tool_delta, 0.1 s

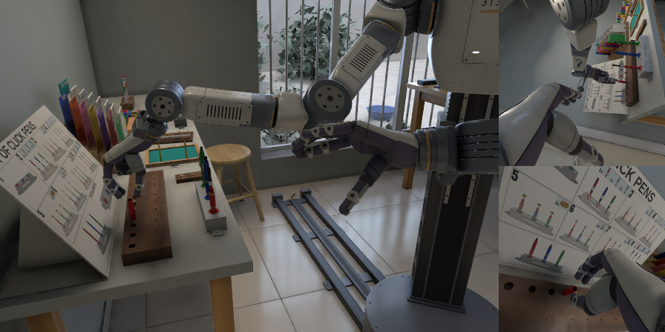R -277 354 718, 0 100 0, -99 0 10, 23, tips 15 28 125, 24 66 125, 6 66 125, -10 40 66, -21 39 59. L 105 245 519, -83 52 -19, 47 49 -74, 96, tips 15 12 123, 21 -106 124, 4 -106 125, -13 -107 122, -28 -104 102. Base. Camera 453, -1 39 92, 100 4 0

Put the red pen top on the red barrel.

R500501500500500500501t500500500i500500500m500500500r500500500l500501499 L500500500 B500500500
